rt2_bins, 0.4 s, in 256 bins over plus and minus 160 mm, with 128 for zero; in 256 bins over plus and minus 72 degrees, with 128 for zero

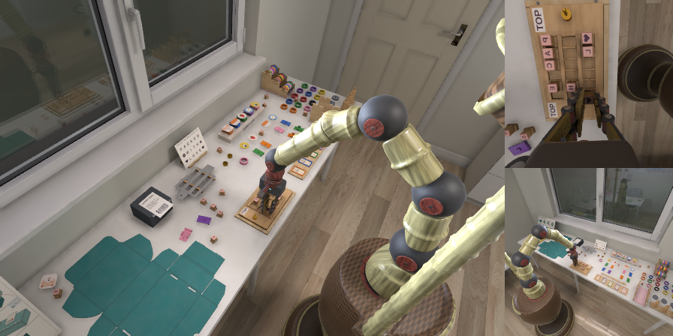R 518 94 62, -1 0 -100, -95 -32 1, 17. Base. Camera 21 688 1085, 50 -48 -72, -64 -77 7

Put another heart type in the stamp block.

0 127 129 121 128 128 128 233 128 128 128
